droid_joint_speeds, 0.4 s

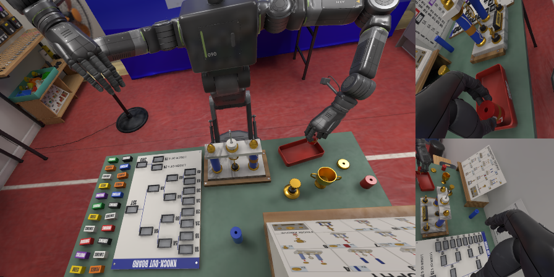R joints 108 60 -56 91 110 -101 -7, 398 -293 1370, 0 0 -100, 64 77 0, 96, tips 15 -12 123, 21 106 124, 4 106 125, -13 107 122, -28 104 102. L joints 62 84 -85 111 108 -41 -48, 354 332 947, 0 0 -100, -50 86 0, 26, tips 15 -25 124, 24 -65 125, 6 -67 125, -10 -42 56, -22 -42 51. Torso joints 391. Base. Camera 828 28 1641, -59 -15 -80, -1 98 -18

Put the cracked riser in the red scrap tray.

[0.00, 0.00, 0.00, 0.00, 0.00, 0.00, 0.00, 0.00, 0.000, 0.000, 0.000, 0.000, 0.000, 0.000, 0.000, 0.000, 0.000, 0.000, 0.000, 0.000, 0.000, 0.000, 0.000, -0.08, -0.05, -0.04, -0.05, -0.01, 0.09, -0.06, 0.88, 0.000, 0.000, 0.000, 0.000, 0.000, 0.000, 0.000, 0.000, 0.000, 0.000, 0.000, 0.000, 0.000, 0.000, 0.000, 0.000, 0.000, 0.000, 0.000]
